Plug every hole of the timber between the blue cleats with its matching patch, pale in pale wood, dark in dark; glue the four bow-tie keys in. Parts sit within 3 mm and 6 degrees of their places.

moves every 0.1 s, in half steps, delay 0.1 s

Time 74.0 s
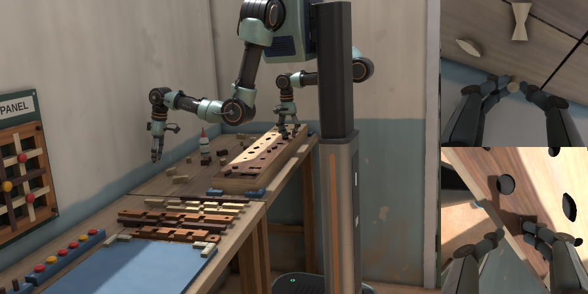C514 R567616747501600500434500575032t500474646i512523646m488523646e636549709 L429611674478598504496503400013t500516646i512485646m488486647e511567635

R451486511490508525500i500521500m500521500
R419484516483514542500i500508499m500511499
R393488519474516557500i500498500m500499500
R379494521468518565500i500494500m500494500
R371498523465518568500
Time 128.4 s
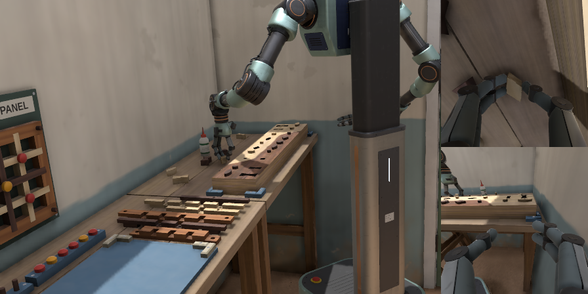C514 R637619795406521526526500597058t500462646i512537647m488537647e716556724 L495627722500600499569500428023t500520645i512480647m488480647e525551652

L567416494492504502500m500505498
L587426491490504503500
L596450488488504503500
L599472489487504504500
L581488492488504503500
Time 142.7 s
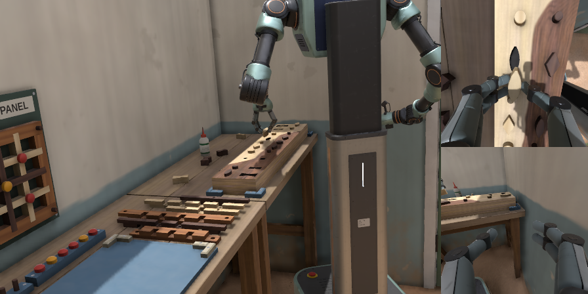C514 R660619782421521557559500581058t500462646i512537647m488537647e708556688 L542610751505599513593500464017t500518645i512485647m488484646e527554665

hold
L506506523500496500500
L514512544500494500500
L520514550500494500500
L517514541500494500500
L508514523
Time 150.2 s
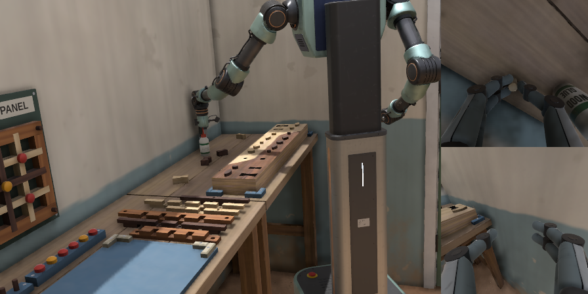C514 R659613782476521595597500524058t500462646i512537647m488537647e680551665 L471631794500600500520500402007t500512647i512490648m488487647e506551726

L542458480502506501500t500492497i500506498m500506498
L570444468504510501500t500493498i500505499
L590438459504512499500
L603438453504512499500
L613444450506514498500
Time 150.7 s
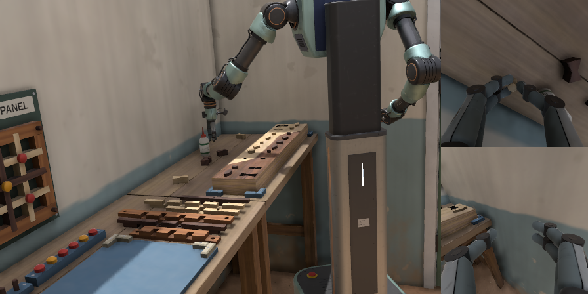C514 R659613782476521595597500524058t500462646i512537647m488537647e680551665 L484621789500600502514502401006t500511646i512490647m488487647e504552711

L616452447506516498500
L622468446506516498500
L624484447506516498500
L630494445506516498500
L630496443506516498500
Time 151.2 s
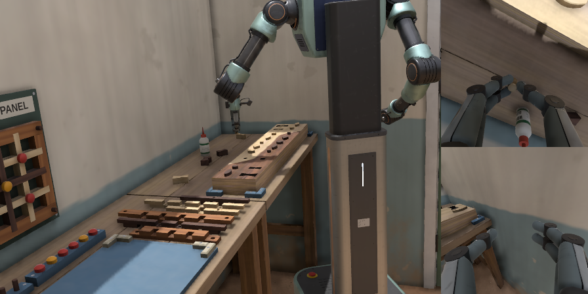C514 R659613782476521595597500524058t500462646i512537647m488537647e680551665 L514611776500600508500508400006t500511646i512490647m488487647e507554692

L621498448506516500500
L609498453506514500500
L591498460504512499500
L565498472502508499500
L535500484
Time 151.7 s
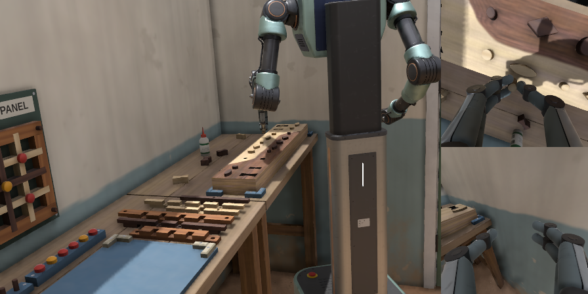C514 R659613782476521595597500524058t500462646i512537647m488537647e680551665 L543610763502599513488514402005t500511646i512490647m488487647e541564677

L513502494500502500500
hold
hold
hold
hold
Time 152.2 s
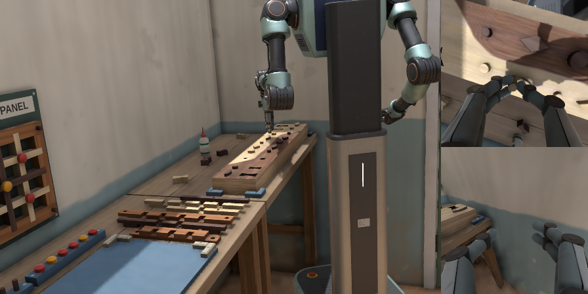C514 R659613782476521595597500524058t500462646i512537647m488537647e680551665 L547610761502599514485514402005t500511646i512490647m488487647e551564675

hold
L502500501
hold
L501500502
hold
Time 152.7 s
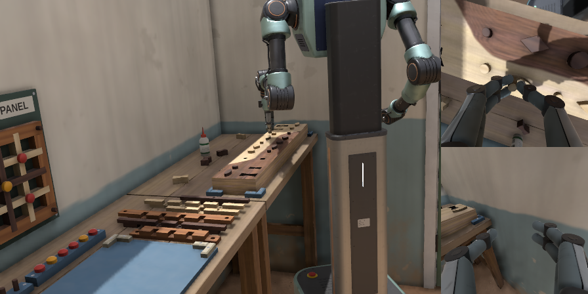C514 R659613782476521595597500524058t500462646i512537647m488537647e680551665 L548610761502599514485514402005t500511646i512490647m488487647e551565675

hold
hold
B501500505
B502500514
B503499524
B505499533
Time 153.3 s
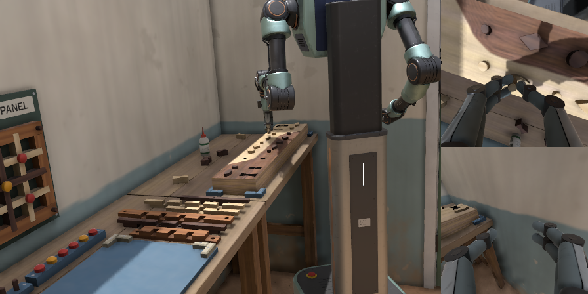C514 R657613783474521594596500527058t500462646i512537647m488537647e681551666 L546610760502599514488514402005t500511646i512490647m488487647e551565675

B506499542
B507500551
B508499558
B509499564
B510499571
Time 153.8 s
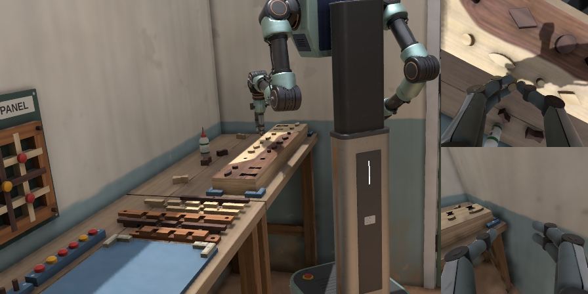C514 R641613793458521588590500543058t500462646i512537647m488537647e684551680 L536611751499599514505514401005t500511646i512490647m488487647e555565668

B510500576
B511499581
B512499583
B512499584
Lm500507497 B512499586
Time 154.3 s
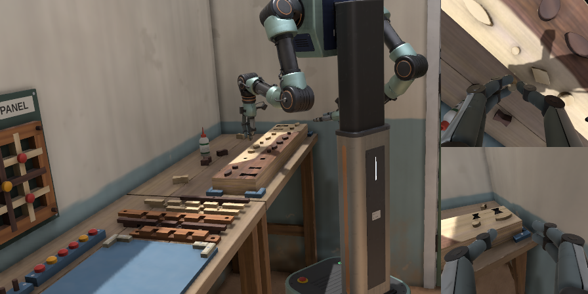C514 R612613802435521573575500566058t500462646i512537647m488537647e685551705 L522611732496599513532514406005t500511646i512490647m488487647e564565658

B512499588
B512499585
B511499581
B511499578
B510499575
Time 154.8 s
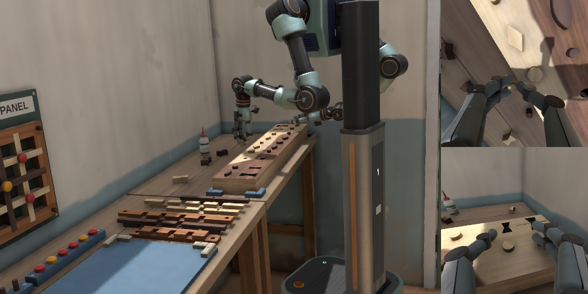C514 R579613802416521550551500586058t500462646i512537647m488537647e677551732 L514611708492599511559514421005t500511646i512490647m488488647e576565650

B510500568
B509500564
B508499555
B506499546
B505499538
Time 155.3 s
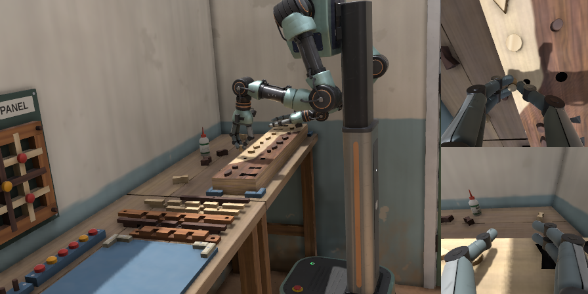C514 R554613795407521530531500595058t500462646i512537647m488537647e666551750 L513611690490599509576514436005t500511646i512490647m488488647e587565647

B504500530
B503500520
B501500510
hold
hold
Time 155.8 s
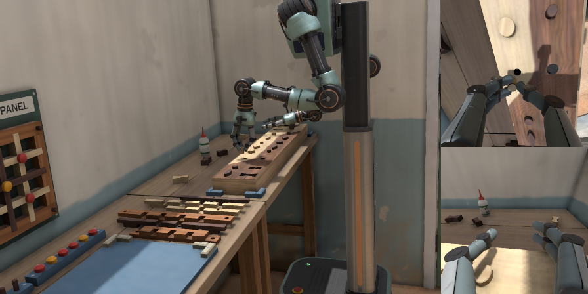C514 R546613792405521522523500597058t500462646i512537647m488537647e660551757 L514611683489599508580514442005t500511646i512490647m488488647e592565647

hold
hold
hold
hold
hold
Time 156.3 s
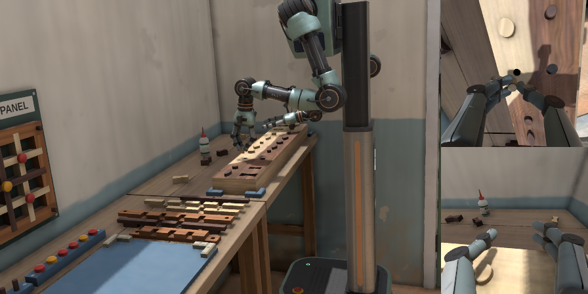C514 R547613792405521522523500597058t500462646i512537647m488537647e660551757 L514611683489599508580514442005t500511646i512490647m488488647e592565647

hold
L508514506503500503500
L513526511504500505500
L513526509504500505500
L505516505
L501512502
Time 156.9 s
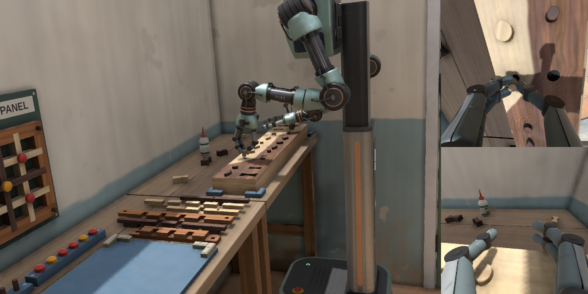C514 R547613792405521522523500597058t500462646i512537647m488537647e660551757 L516615685486599510580517442005t500511646i512490647m488488647e597563649

L498510501
L501508498
L503504497
L503502497497500497500
L501502498493500491500
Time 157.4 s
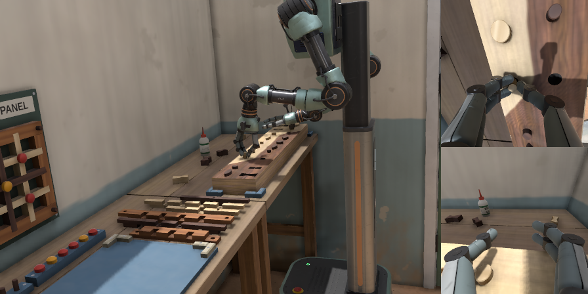C514 R547613792405521522523500597058t500462646i512537647m488537647e660551757 L516617685486598510580518443005t500511646i512490647m488488646e598563649

L496504501489500484500
L493506504486500481500
L495508504490500486500
L496508501
hold
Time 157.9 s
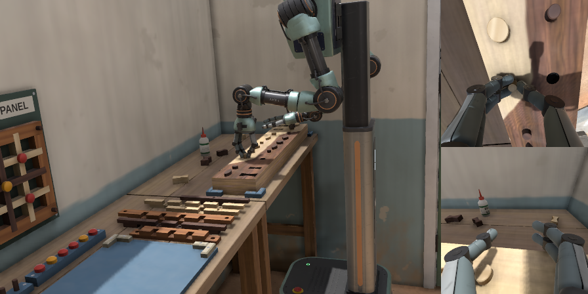C514 R547613792405521522523500597058t500462646i512537647m488537647e660551757 L516618685497600502581504442005t500511646i512490647m488488646e591566656

hold
hold
hold
L498504501t500495498i500503499m500504498
Lt500498500i500501500m500501500
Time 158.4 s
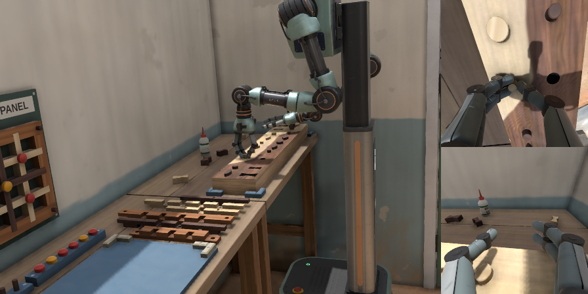C514 R547613792405521522523500597058t500462646i512537647m488537647e660551757 L516619685498600502581503442005t500511646i512490647m488488646e591566656

Lt500501500i500499500m500499500
L498498501t500502500i500498500m500498500
L498488501t500504500i500497500m500497500
L492476502t500505500i500495500m500496500
L482478511t500505500i500494500m500496500
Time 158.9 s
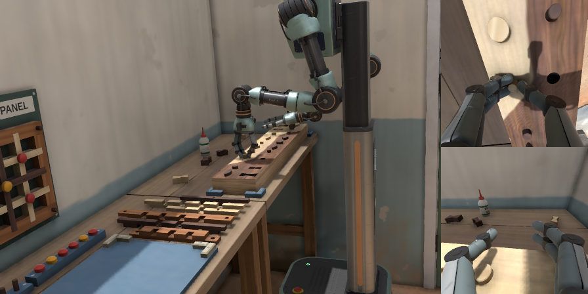C514 R547613792405521522523500597058t500462646i512537647m488537647e660551757 L516618685498600502581503442010t500514646i512488647m488485647e591566656

L474488518t500503500i500496500m500499500
L479504514t500501500m500501500
L491514507
L498512501i500500499
hold
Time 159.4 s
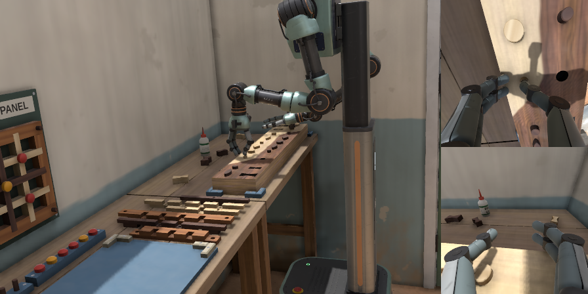C514 R547613792405521522523500597058t500462646i512537647m488537647e660551757 L511616688498600502581503442016t500516645i512483647m488484647e586568660

hold
Lt500503501
R496500499 Lt500508502i500496500m500496500
R479500498501494504500 L499502498t500512502i500494500m500494500
R454500492502488508500 L497498497500502500500t500513502
